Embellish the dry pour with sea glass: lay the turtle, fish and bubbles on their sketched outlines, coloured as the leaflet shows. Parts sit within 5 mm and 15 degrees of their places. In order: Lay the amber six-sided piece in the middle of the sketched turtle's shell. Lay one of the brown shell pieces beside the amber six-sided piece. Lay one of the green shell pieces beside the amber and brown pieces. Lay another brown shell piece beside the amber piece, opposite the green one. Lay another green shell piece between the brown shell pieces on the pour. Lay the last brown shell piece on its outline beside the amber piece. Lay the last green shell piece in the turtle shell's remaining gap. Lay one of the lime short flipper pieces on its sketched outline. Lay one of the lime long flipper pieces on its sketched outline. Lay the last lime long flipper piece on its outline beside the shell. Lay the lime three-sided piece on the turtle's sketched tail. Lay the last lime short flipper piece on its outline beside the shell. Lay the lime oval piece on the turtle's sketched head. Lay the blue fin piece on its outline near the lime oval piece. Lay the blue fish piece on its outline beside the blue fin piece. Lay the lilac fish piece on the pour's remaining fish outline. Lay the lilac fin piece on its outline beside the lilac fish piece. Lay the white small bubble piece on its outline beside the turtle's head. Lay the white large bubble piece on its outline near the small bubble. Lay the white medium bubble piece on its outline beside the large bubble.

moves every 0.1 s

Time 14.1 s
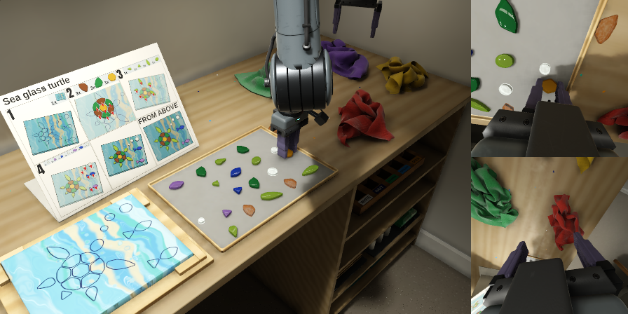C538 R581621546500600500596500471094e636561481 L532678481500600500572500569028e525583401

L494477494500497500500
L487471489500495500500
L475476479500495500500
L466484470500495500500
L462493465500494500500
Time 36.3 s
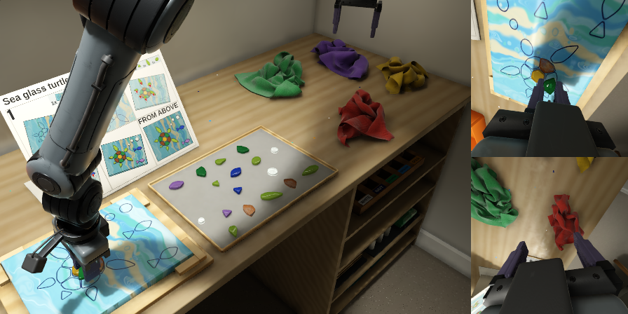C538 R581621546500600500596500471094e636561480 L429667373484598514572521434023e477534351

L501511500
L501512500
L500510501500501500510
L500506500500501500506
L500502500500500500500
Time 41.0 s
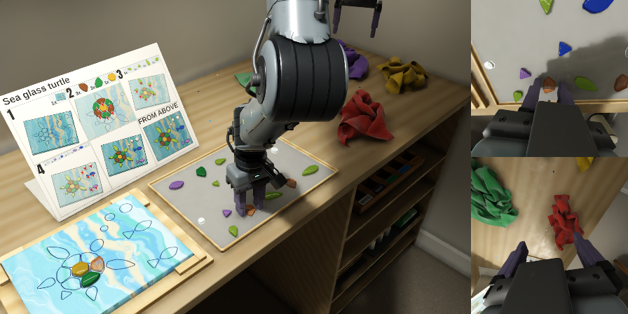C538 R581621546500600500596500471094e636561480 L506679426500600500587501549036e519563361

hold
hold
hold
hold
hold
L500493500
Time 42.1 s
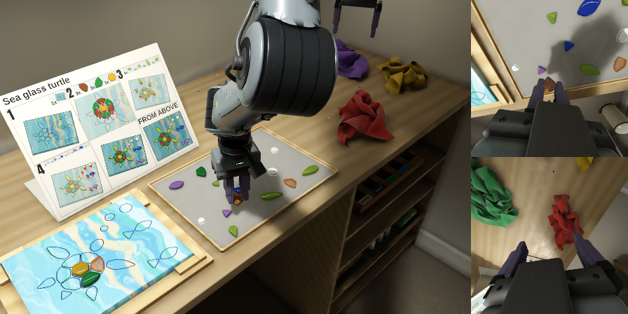C538 R581621546500600500596500471094e635561480 L497667422503600501595497530023e513556354

L455493481501517496500
L453498480500517496500
L453500480500517497500
L454500480500517497500
L454500480499517497500
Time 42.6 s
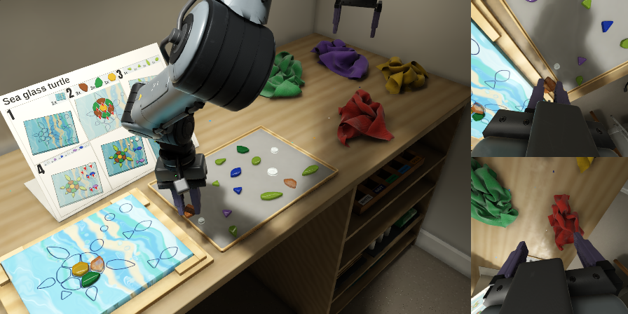C538 R581621546500600500596500471094e635561480 L474665411509600500600491500023e496552354

L453500480499517497500
L453500480500517497500
L454500480500517498500
L454500480499516498500
L454500480498517497500
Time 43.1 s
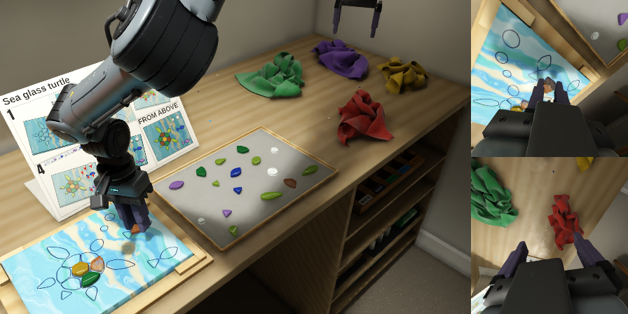C538 R581621546500600500596500471094e636561480 L446666398514599495593485465023e480551360

L453500479498517498500
L453501479498517498500
L454502479498517498500
L456503482498516498500
L466502485498513498500
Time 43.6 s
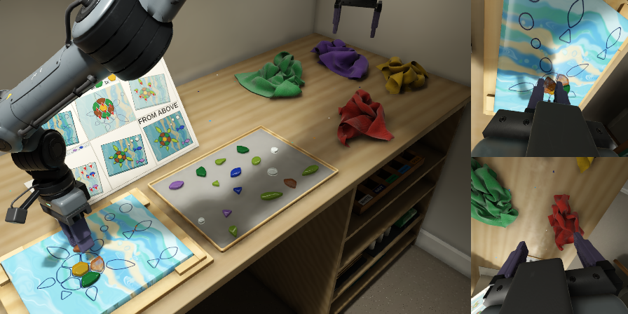C538 R581621546500600500596500471094e636561480 L421666386516598488577480439023e465552373

L476502490499510499500
L488502494
hold
hold
hold
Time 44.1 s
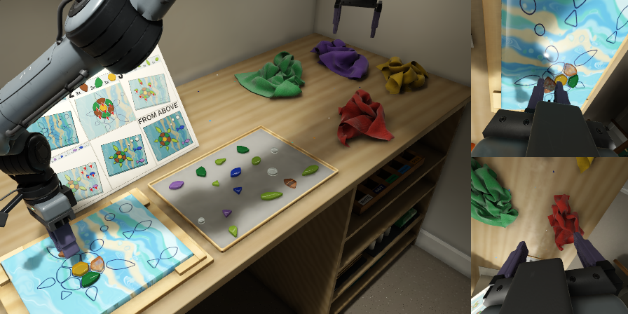C538 R581621546500600500596500471094e636561480 L417667384516598486572479434023e461553378

L500505500
L500511500500501500500
L500512501
L500510500500500501510
L500506500500500501506
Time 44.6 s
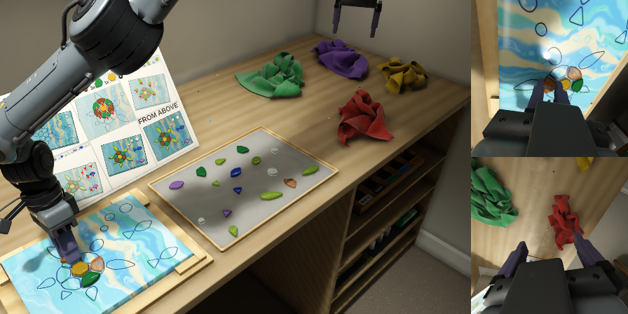C538 R581621546500600500596500471094e636561480 L417672384515598486572480434023e461555382

L500503499
hold
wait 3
L500500500
hold
hold
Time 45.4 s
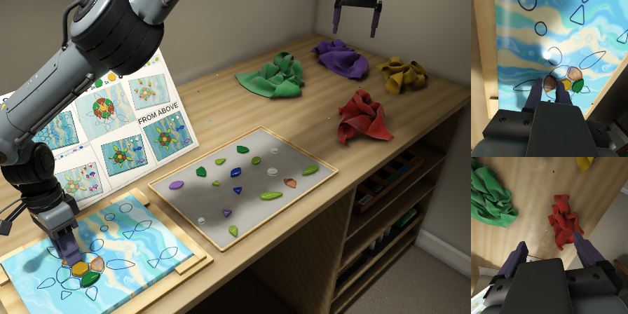C538 R581621546500600500596500471094e636561480 L417672384515598486572480434029e461555383

L501493501
L503487503500499500500
L509485511500494500500
L519486523501488501507
L526491532502486502500
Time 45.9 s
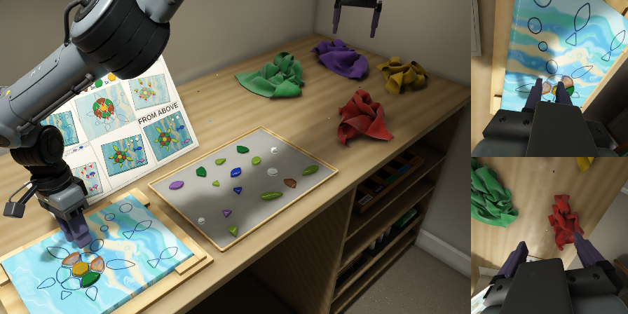C538 R581621546500600500596500471094e635561480 L423666392515598489580481443029e464553375

L530497536502486502500
L530500538502486502500e519510492
L530500538502486502500
L531501537502486502500
L530501537501485503500
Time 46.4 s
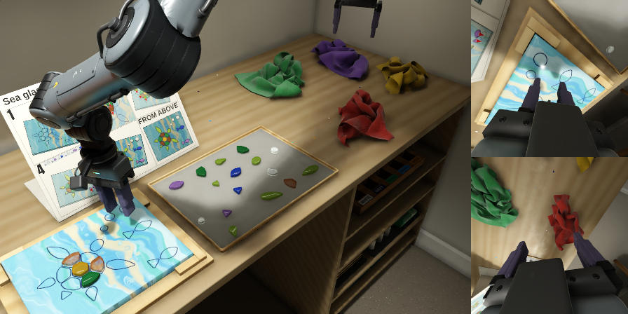C538 R581621546500600500596500471094e636561481 L439665413512599495593487466036e474557371

L530500537501485503500
L529500537501486502500
L529500537501486502500
L530501537501486503500
L531501536500486503500
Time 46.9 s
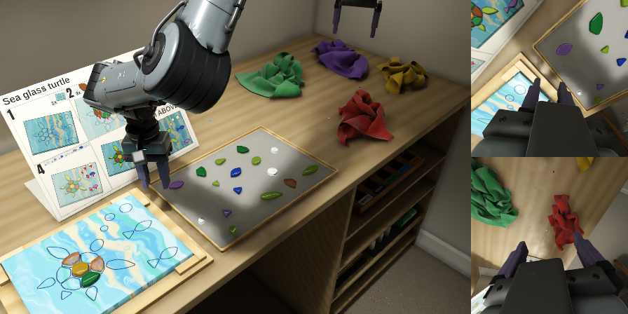C538 R581621546500600500596500471094e636561481 L455666434507600499599493493036e483565373

L530502537500486503500
L529505537501486503500
L529508535500486502500
L529511535500486502500
L526513534500487503500
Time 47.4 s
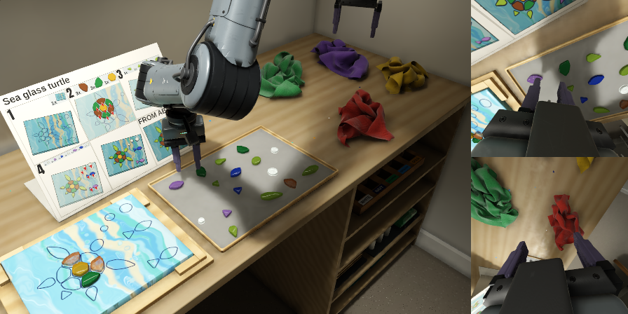C538 R581621546500600500596500471094e636561481 L470670454502600501598497520036e494575383

L522512526500490503500
L515508518500492502500
L507504509
hold
L500500500500500500500
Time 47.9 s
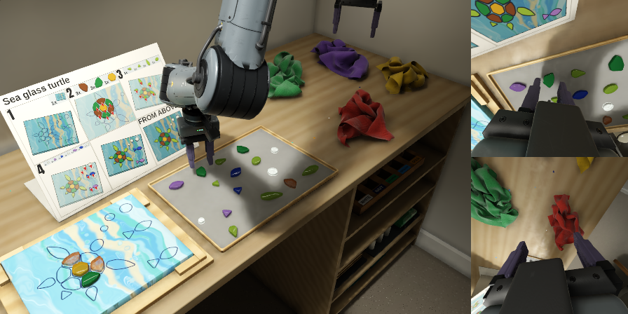C538 R581621546500600500596500471094e636561481 L475673461500600500596500529036e497578388

hold
L500501500
L499508499
L498514498
L499514499
